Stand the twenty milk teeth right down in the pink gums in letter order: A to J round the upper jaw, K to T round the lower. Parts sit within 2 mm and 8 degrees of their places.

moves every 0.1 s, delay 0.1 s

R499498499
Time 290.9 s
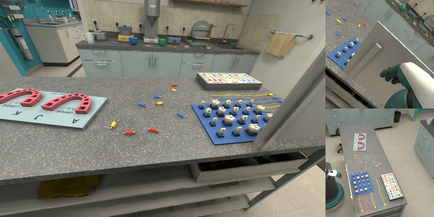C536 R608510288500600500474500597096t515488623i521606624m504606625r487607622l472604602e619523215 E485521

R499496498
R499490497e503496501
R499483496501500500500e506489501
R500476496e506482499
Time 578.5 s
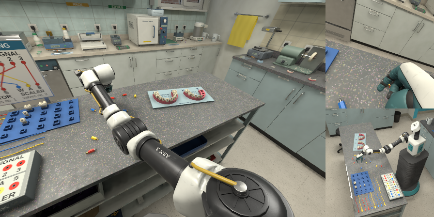C539 R414606403474596493472500596022t515521625i515573626m506543574r490540566l479539560e478584319 E454535

B537536537
B538538539
B539538539
B537536538
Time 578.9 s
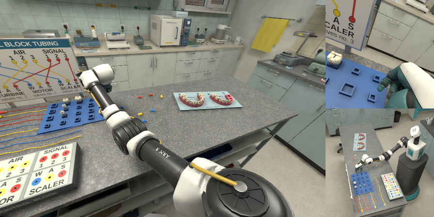C539 R415607403475597493472500596022t515521625i515573626m506543574r490540566l479539560e482584319 E454535

B533532534
B528527528
B521520521
B512512513
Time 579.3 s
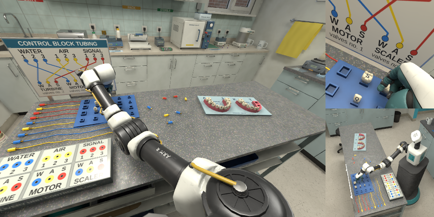C539 R417607403475597493472500596022t515521625i515573626m506543574r490540566l479539560e481585319 E454535

hold
hold
hold
hold
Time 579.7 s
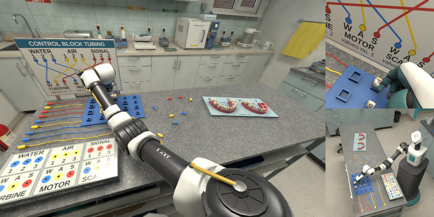C539 R416606403475596493472500596022t515521625i515573626m506543574r490540566l479539560e478585319 E454535

hold
hold
hold
hold
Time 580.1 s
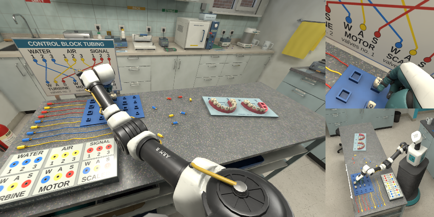C539 R416607403475597493472500596022t515521625i515573626m506543574r490540566l479539560e478584319 E454535

hold
hold
R498502499t500506500i500494500
R497507499
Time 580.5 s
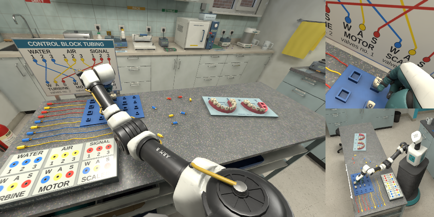C539 R416607403475597493472500596022t515521625i515573626m506543574r490540566l479539560e477585319 E454535

R498514498i500494500
R500518498t500505500i500494500
R501516498t500505500i500494500
R500508499i500494500
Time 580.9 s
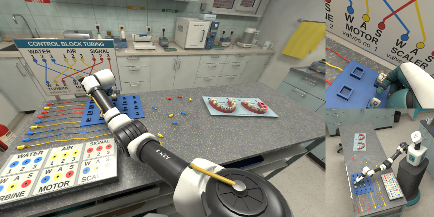C539 R415614403475597492472500596011t515528625i515565626m506543574r490540566l479539560e478586318 E454535

R500503499t500505500i501494500
Rt500505500i501494500
Rt500505500i501494500
Rt500504498i500495498
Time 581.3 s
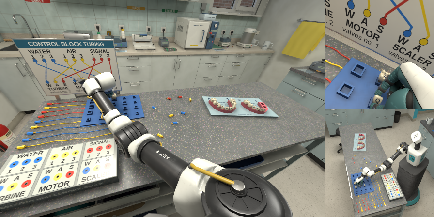C539 R415616403475597493472500596004t515533625i516560626m506543574r490540566l479539560e478587318 E454535

Rt500509497i501490496m500500498r500500498l500500498
Rt501515494i502485493m500500497r500500497
R501497498t502517494i503485494l501500497
R501491498i503485494m500500497r500500497l501500497
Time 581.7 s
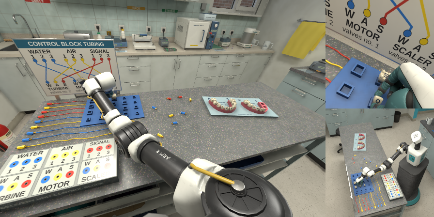C539 R415616403475597493472500596002t515533624i516558625m506544572r490540564l479539558e478587318 E454535

R501484498m500500497r500500497
R501475499t502515495m500500497r500500497l500500498
R504471499500499500500m500500497r500500497l500500498
R510471499500498500500
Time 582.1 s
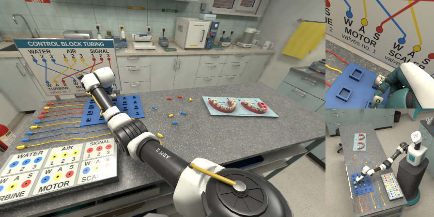C539 R415609403475596493472500596000t515535624i517557625m506544568r490540561l479540555e478586319 E454535

R518477500500498500500m500500497r500501497l500501498
R529483502500496500500
R540488503500495500500t503515496m500500497r500501498l500501498
R549492503500494500500
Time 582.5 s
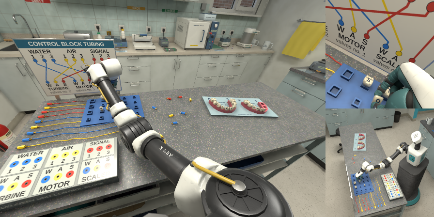C539 R426600405475597492468500595001t515535624i517557625m506544565r490541558l479540553e481586322 E454535

R553495504499493500500t503515495m500501498r499501498
R555496504499493500500
R555496504500493500500l500501499
R555497504500493500500
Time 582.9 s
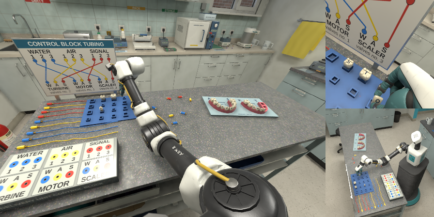C539 R448599407476596489459500591002t515534624i517558625m506545563r490542556l478541552e498594328 E454535

R554497505500493500500t503516495i501485495r500502499
R554497504499493500500
R555498504499493500500
R555498505500493500500
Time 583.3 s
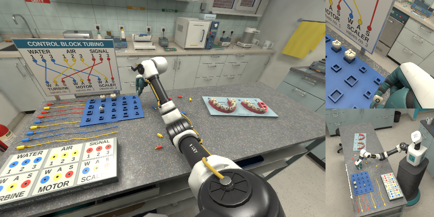C539 R472598409477597487449500586002t516534624i516558626m507545563r490543556l478542551e522596333 E454535

R555498505500493500500
R554498504500493500500
R555499504500493500500
R554500504500493500500
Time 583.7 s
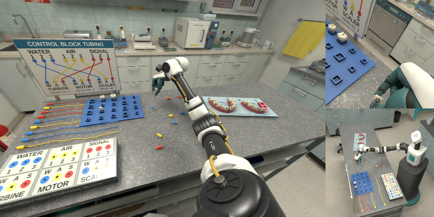C539 R496599411479597485440500580002t516534624i516558626m507545563r490543555l478542551e548590335 E454535

R554500504500493500500
R554500504500493501500
R554501504500493501500
R554501504500493500500
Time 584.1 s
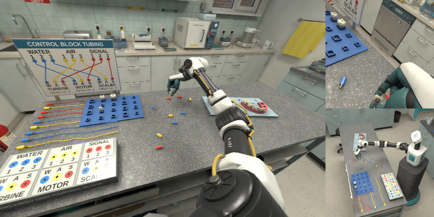C539 R519600414481597483432500574002t516534624i516558626m507545563r490543555l478542551e567577332 E454535

R553502504500493499500
R550501503500494500500
R543501502500495500500
R533501500500496499500
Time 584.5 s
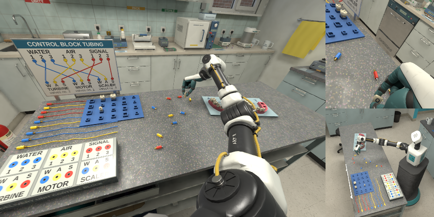C539 R542601417482597481426499567002t516534624i516558626m507545563r490543555l478542551e569571332 E454535

R521501498499497499500
R512499497499498499500
R505499497
hold
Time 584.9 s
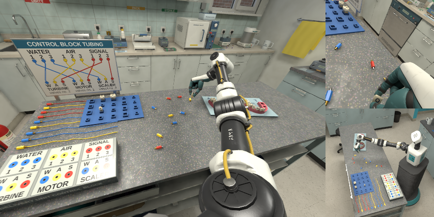C539 R551602418483596480423500564002t516534624i516558626m507545563r490543555l478542551e562568337 E454535

hold
hold
R499498496501500500500
hold
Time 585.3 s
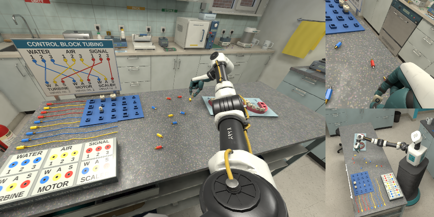C539 R551602418483597480423500564002t516534624i516558626m507545563r490543555l478542551e560567337 E454535

B499498499
B496493496
R501498496 B493488493
B490484490
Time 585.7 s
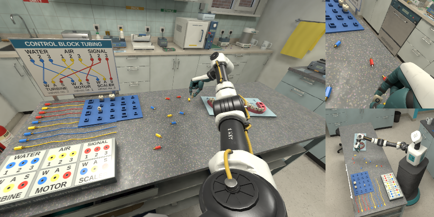C539 R552602418484597480423500564002t516534624i516558626m507545563r490543555l478542551e561567337 E454535

B487480487
B485477485
B483473483
B482470481
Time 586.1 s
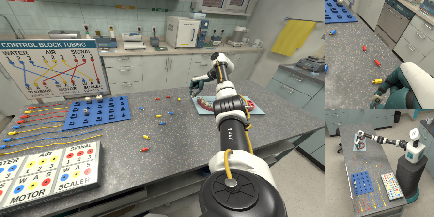C539 R552602418483597480423500564002t516534624i516558626m507545563r490543555l478542551e559567337 E454535

B480468480
B479466479
B478464478
B477464478
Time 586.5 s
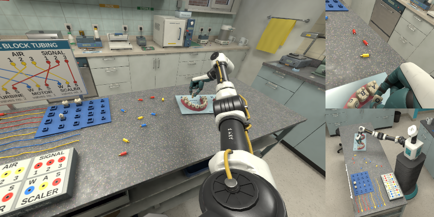C539 R552602418483597480423500564002t516534624i516558626m507545563r490543555l478542551e558567337 E454535

Rt501516495i503484494 B477465478
B478466478
B479467479
B480468480
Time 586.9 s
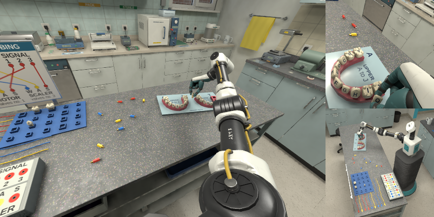C539 R551602418483597480423500564002t516534624i516558626m507545563r490543555l478542551e558567337 E454535

B482470482
B484474484
B486477486
B488481488
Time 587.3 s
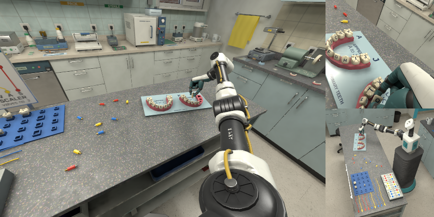C539 R551602418483597480423500564002t516534624i516558626m507545563r490543555l478542551e558567337 E454535

B491486491
B494490493
B497495496
hold
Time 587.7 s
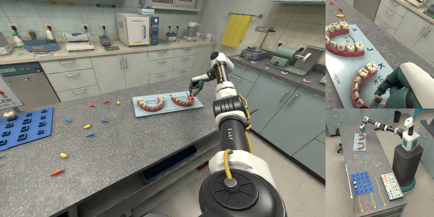C539 R551602418483597480423500564002t516534624i516558626m507545563r490543555l478542551e560567337 E454535

hold
R499502493501501499500
R499507489500501499500
R499509489
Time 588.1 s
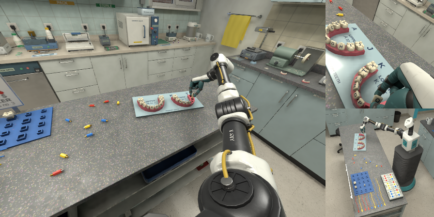C539 R552603417484597481423500564002t516534624i516558626m507545563r490543556l478542551e564568336 E454535

R499508494
R498507497
R498505497
hold
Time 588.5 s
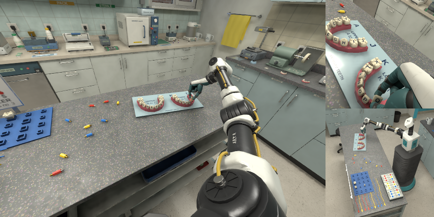C539 R551607416484597480423501564002t516534624i516558626m507545563r490543556l478542551e569570333 E454535

hold
hold
R500500497
R500502497
R500504497500500501500
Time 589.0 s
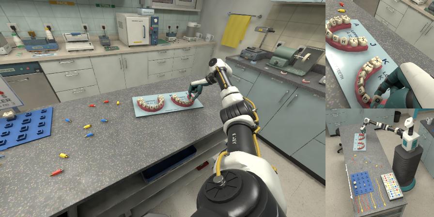C539 R551608416484597480423501564002t516534624i516558626m507545563r490543555l478542551e569570333 E454535

R500504497
R499504497
R499503497
R499503496
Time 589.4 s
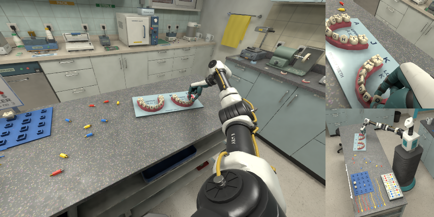C539 R551611416483596480423500564002t516534624i516558626m507545563r490543555l478542551e568571333 E454535

R500503496
R500504496
R500504496
R500504496
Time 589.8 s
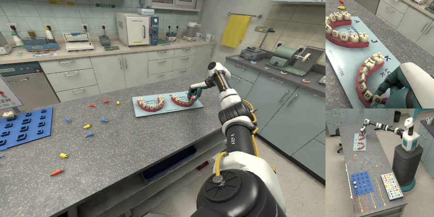C539 R551613416483597480423500564002t516534624i516558626m507545563r490543556l478542551e568572333 E454535

R500504497
R499502497
R499501496
R500501496
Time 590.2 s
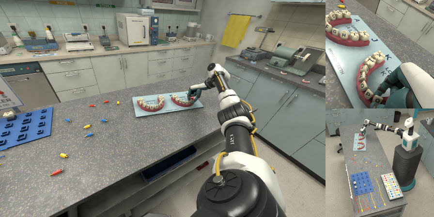C539 R551614416483597480423500564002t516534624i516558626m507545563r490543555l478542551e567572333 E454535

R500498497500500500500
hold
hold
hold
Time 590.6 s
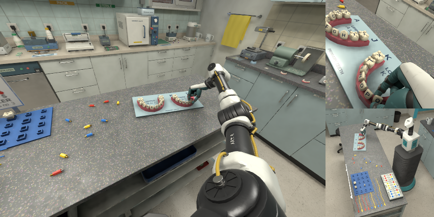C539 R551614416483597480423500564002t516534624i516558626m507545563r490543556l478542551e567572333 E454535

hold
hold
R500498496t502514495i502487495
R500497496t501506498i501494498
R500495496t500499500i500501500
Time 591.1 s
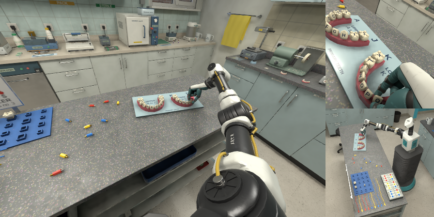C539 R551614416483597480423500564002t516534624i516558626m507545563r490543556l478542551e567572333 E454535

R500491496t500497500i500502500
R499485496t500495500i499504500
R496480497t500486499i499514499m500498503r500498504l500499503
R488480498501501499500t500488500i499514500m500497505
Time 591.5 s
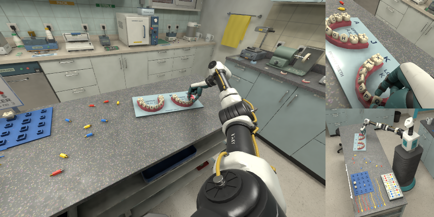C539 R551610416483597480423500564008t516530624i516562626m507545563r490543556l478542551e568571333 E454535

R479482499501503499500m500499507r500498507l501498506
R469487500501505499500t500498500i500503500m500500506r500500504l500499503
R460490502501506500500m500501506r500500504l500500503
R453494504501507500500r500500502l500500502
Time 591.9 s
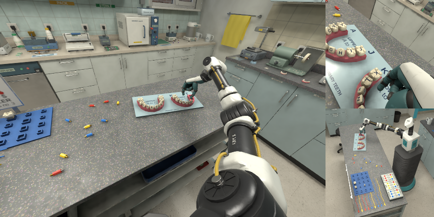C539 R538604418484597482428500569023t515520624i515574625m507543571r490541563l478540556e568573332 E454535

R448495505502507499500r500500502
R447497503502507499500r500500502
R447497502501508499500l501500501
R448497501501508499500m500500501r500499501
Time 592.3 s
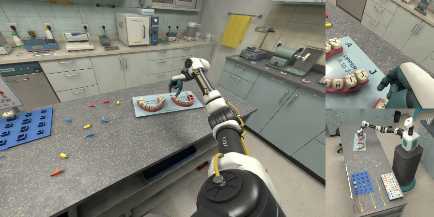C539 R518603420483598486435500576023t515520624i515573625m507543574r490541565l478540558e561579334 E454535

R447497500502507499500r500499501
R448498499502507498500l500499501
R447498497501508498500
R448498495501508498500
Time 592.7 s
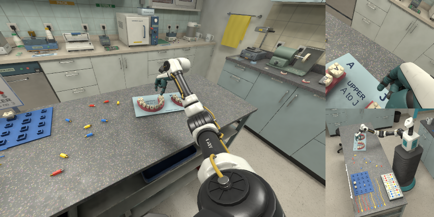C539 R495603421484598489444500583023t515520624i515573625m507543574r490540566l479539559e542588337 E454535

R448498493502508498500
R448499491502508498500
R449500489501507498500
R449500487501507498500
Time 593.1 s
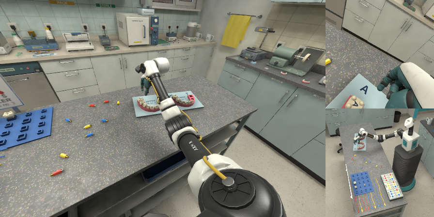C539 R470603418486599493455500589023t515520624i515573625m507543574r490540566l478539559e515593334 E454535

R449500486501508498500
R450500484501508498500
R450500482501508499500
R451501481501507499500
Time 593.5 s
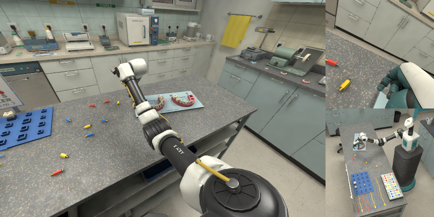C539 R451604412487599495465500594023t515520624i515573625m507543574r490540566l478539559e499593329 E454535

R451502480501507498500
R451501479501508498500
R452501478501508498500
R457501479501506498500
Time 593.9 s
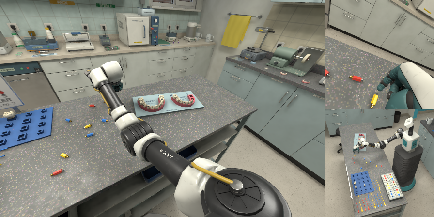C539 R430605404489599497476500597023t515520624i515573625m507543574r490540566l478539559e482589321 E454535

R462501481501505499500
R469501485501505499500
R477500488501504499500
R484499491
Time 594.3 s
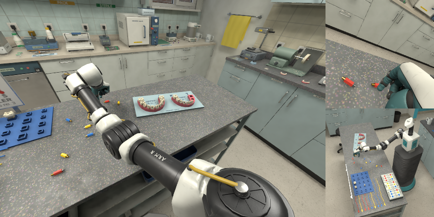C539 R414606397491600499484500599023t515520624i515573625m507543574r490540566l478539559e470581313 E454535

R491499494500501500500
hold
R500499498
hold
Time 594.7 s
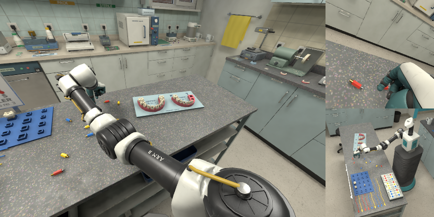C539 R411606396491600499485500599023t515520624i515573625m507543574r490540566l478539559e469580312 E454535

hold
B500501501
B504505509
B511512523
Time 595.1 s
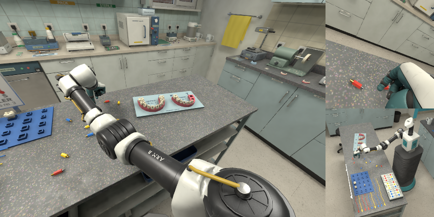C539 R411607396491600499485500599023t515520624i515573625m507543574r490540566l478539559e469580312 E454535

B517521539
B522530552
B527535562
B529538567
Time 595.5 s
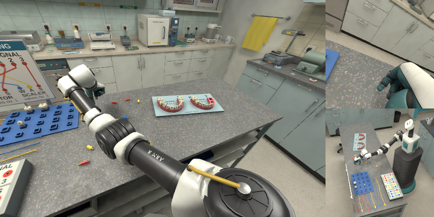C539 R410607395491600499485500599023t515520624i515573625m507543574r490540566l478539559e472579313 E454535

B528538568
B526536563
B523531555
B518523542
